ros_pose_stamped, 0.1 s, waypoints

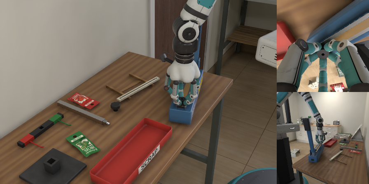R 302 386 90, 0 0 -100, -83 -56 0, 22, tips 0 -19 146, 17 -6 145, 11 16 145, -11 16 145, -17 -5 145. Base. Camera -346 1079 731, 66 -52 -54, -63 -78 -3
pose: {position: {x: 0.3021, y: 0.3861, z: 0.0900}, orientation: {x: -0.884, y: 0.467, z: -0.001, w: 0.002}}
gripper: {position: 0.0219}
thumb: {thumb_x: 0.0000, thumb_y: -0.0186, thumb_z: 0.1462}
index: {index_x: 0.0172, index_y: -0.0055, index_z: 0.1451}
middle: {middle_x: 0.0113, middle_y: 0.0156, middle_z: 0.1449}
ring: {ring_x: -0.0107, ring_y: 0.0158, ring_z: 0.1452}
little: {little_x: -0.0172, little_y: -0.0052, little_z: 0.1452}
base: {forward: 0.0000, left: 0.0000, turn_left: 0.000}

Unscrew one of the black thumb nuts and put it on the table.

pose: {position: {x: 0.3020, y: 0.3856, z: 0.0914}, orientation: {x: -0.901, y: 0.435, z: -0.001, w: 0.001}}
gripper: {position: 0.0070}
thumb: {thumb_x: 0.0000, thumb_y: -0.0103, thumb_z: 0.1417}
index: {index_x: 0.0074, index_y: -0.0024, index_z: 0.1406}
middle: {middle_x: 0.0070, middle_y: 0.0085, middle_z: 0.1408}
ring: {ring_x: -0.0059, ring_y: 0.0075, ring_z: 0.1403}
little: {little_x: -0.0079, little_y: -0.0022, little_z: 0.1400}
base: {forward: -0.0004, left: -0.0002, turn_left: 0.000}
